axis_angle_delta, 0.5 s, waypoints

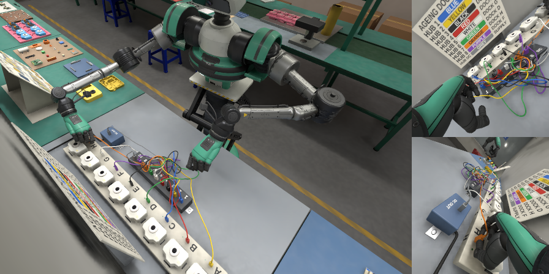R 608 -268 39, 13 12 -98, 11 99 13, 2, tips 17 34 107, 19 57 108, 7 45 63, -10 42 56, -22 42 51. L 479 225 144, 1 1 -100, -98 20 -1, 14, tips 18 -26 106, 17 -67 108, 6 -43 74, -10 -40 66, -21 -39 59. Base. Camera 859 465 796, -57 -34 -74, -57 82 6

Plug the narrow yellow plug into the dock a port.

right position: 0.0 0.2 -0.6; rotation: 0.00 0.00 1.00 3.5; gripper: 0.0; thumb: 0.3 2.1 -1.4; index: 0.4 -2.1 -1.5; middle: 0.0 0.0 0.0; ring: 0.0 0.0 0.1; little: 0.0 0.0 0.0
left position: 0.1 0.0 -0.1; rotation: -0.19 0.98 0.10 0.1; gripper: 1.4; thumb: 0.0 0.0 0.0; index: 0.0 0.0 0.0; middle: 0.0 0.0 0.0; little: 0.0 0.0 0.0
